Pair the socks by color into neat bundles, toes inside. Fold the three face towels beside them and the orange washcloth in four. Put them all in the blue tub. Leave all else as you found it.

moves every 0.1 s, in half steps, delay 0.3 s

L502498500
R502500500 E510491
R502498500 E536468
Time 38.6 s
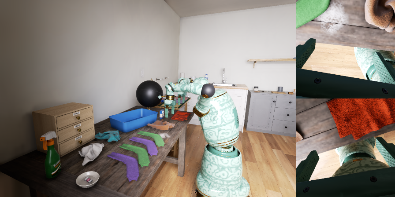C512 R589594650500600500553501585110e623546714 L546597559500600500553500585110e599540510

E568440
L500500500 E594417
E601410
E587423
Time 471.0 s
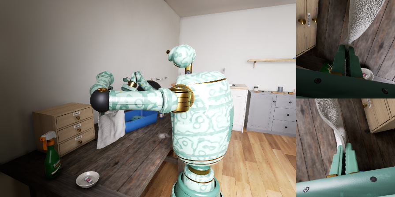C512 R458564533453581464416473548003e532566580 L433573484481597515587523456005e458534407

hold
R504504498503500501500 L501504497501500502500
R506510499504502503500 L502510495502500504500
R508514498504502503500 L504514494
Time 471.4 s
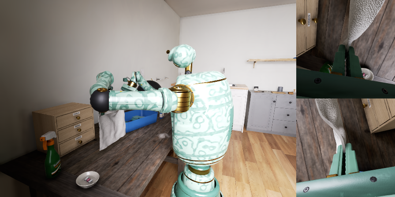C512 R458564533453581464416473548003e532566580 L433573484481597515587523456005e458534407

R508516498504502503500 L506514495504500503500
R510518498504502503500 L508518494
R512520497504502503500 L512520492502500504500
R513522496 L512522492
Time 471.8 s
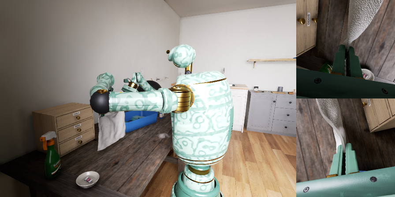C512 R459567533452581466417471548003e533569580 L433575483480597516586525456005e458536405

R515524495 L514524491
R518528491 L518526491
R520528491e515528495 L520528491
R523530489 L522532490
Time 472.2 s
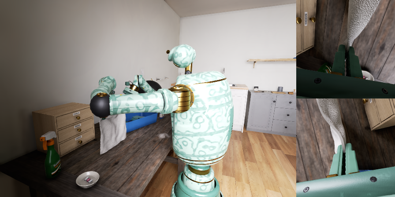C512 R461572533450581468418469548003e536573580 L436580481478596517586527456005e459539402

R524532486 L523532489
R527534487 L527534487
R529536486 L529534486
R531538485 L531538485
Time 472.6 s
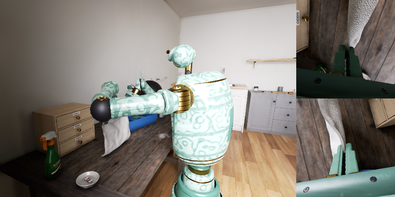C512 R466578530450581468418469548003e541579580 L440587479478596517586527456005e460543399

R532540485 L532538485
R536538483e533536491 L534538484
R538538482 L536536483
R538536482 L537536480
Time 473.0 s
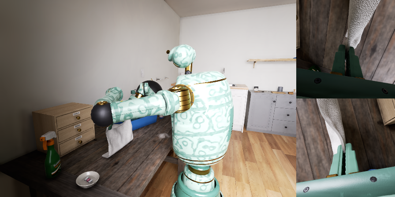C512 R472587527450581468418469548003e547585579 L446595476478596516586527456005e462547395

R540536481 L538534482
R542534478500498500500 L536532483
R545532478 L538532482502498499500
R547532478e540528487 L540530481
